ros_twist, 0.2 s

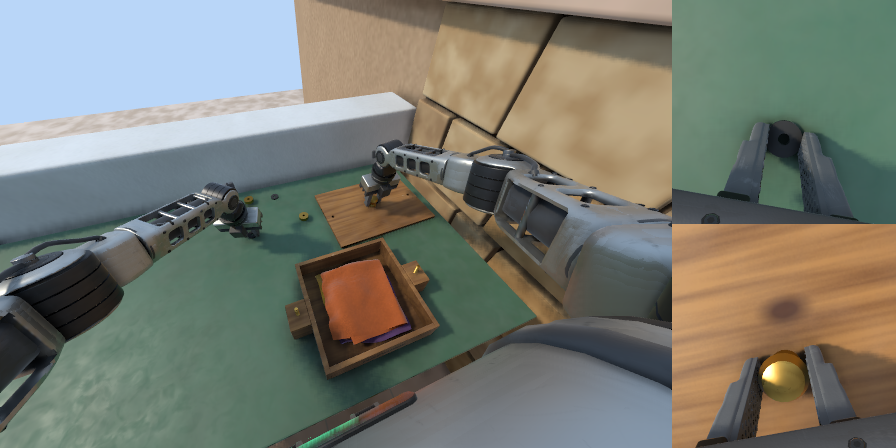R 604 -349 28, 21 1 -98, 2 -100 0, 33. L 618 60 16, 30 -9 -95, -28 -96 1, 25. Base. Head -21 48. Camera 113 -28 547, 62 -24 -74, -36 -93 0

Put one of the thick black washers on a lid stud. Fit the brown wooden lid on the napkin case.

right_twist: {linear: {x: 0.000, y: 0.000, z: 0.000}, angular: {x: 0.00, y: 0.00, z: 0.00}}
right_gripper: {position: 0.023}
left_twist: {linear: {x: -0.012, y: 0.010, z: 0.085}, angular: {x: 0.00, y: 0.00, z: 0.00}}
left_gripper: {position: 0.001}
cmd_vel: {linear: {x: 0.000, y: 0.000}, angular: {z: 0.00}}
head: {pan: 0.00, tilt: 0.00}
